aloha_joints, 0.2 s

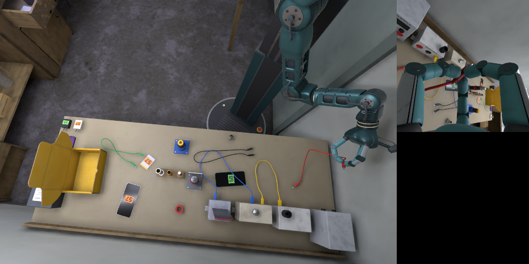R joints -87 20 115 -26 -90 105, 280 444 354, 90 13 -41, 35 -80 49, 9, tips 0 -13 136, 10 6 136, -12 7 136. Torso joints 820. Base. Camera 688 71 1072, -24 -17 -95, -61 80 1
[-1.524, 0.341, 2.016, -0.452, -1.567, 1.840, 0.06, 0.000, -0.013, 0.136, 0.010, 0.006, 0.136, -0.012, 0.007, 0.136, 0.820, 0.000, 0.000, 0.000]

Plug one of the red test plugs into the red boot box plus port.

[-1.514, 0.305, 2.013, -0.324, -1.530, 1.817, 0.00, 0.000, -0.008, 0.133, 0.010, 0.005, 0.136, -0.006, 0.001, 0.131, 0.820, 0.000, 0.000, 0.000]
